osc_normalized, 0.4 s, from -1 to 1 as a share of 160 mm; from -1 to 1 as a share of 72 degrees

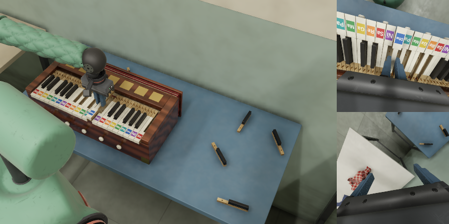R 809 -462 437, 0 0 -100, 35 94 0, 110. L 479 351 163, -1 0 -100, -31 95 0, 11. Camera -18 -520 1243, 46 46 -76, 72 -69 1

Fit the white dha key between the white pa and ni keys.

[0.000, 0.000, 0.000, 0.000, 0.000, 0.000, -1.00, 0.003, -0.003, -0.053, 0.000, 0.000, 0.000, 1.00]
